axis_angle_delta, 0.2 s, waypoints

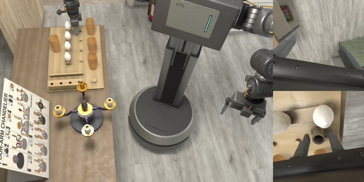R 11 -687 47, 0 0 -100, -85 -53 0, 46. L 506 291 444, 0 0 -100, 0 100 0, 110. Base. Camera 1109 33 1369, -52 -13 -85, -34 94 6

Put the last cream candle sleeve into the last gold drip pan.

right position: 0.0 0.0 0.0; gripper: 2.2
left position: 0.0 0.0 0.0; rotation: 0.20 0.98 -0.04 0.1
base: 0.0 0.0 0.0
